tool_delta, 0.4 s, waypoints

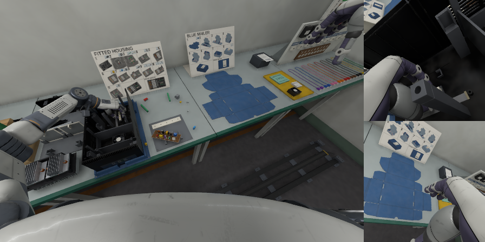R 391 163 364, 0 100 0, 0 0 100, 96, tips 15 -12 123, 21 106 124, 4 106 125, -13 107 122, -28 104 102. L -378 595 463, 6 100 0, -90 6 -44, 17, tips 14 -31 124, 24 -63 125, 6 -64 125, -10 -42 58, -22 -41 52. Base. Head 0 54. Camera 613, 0 81 58, 100 0 0

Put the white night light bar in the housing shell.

R500500500 L500501491500500500505t501504500i500498500m500500500r500501507l501502504 B500500500 E500500
